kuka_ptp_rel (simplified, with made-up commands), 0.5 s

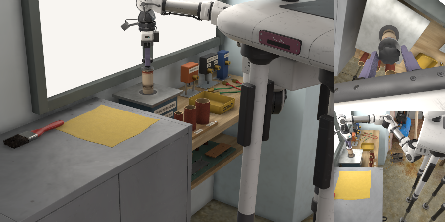R joints 33 116 -91 75 -65 96 163, 811 70 252, 0 -1 -100, 86 -50 0, 50. Torso joints 569. Base. Camera -844 1050 815, 78 -50 -37, -54 -84 0

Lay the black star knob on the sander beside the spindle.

PTP_REL {A1 0.01, A2 0.03, A3 0.01, A4 0.06, A5 0.00, A6 0.01, A7 0.18}
GRIP(11.5)
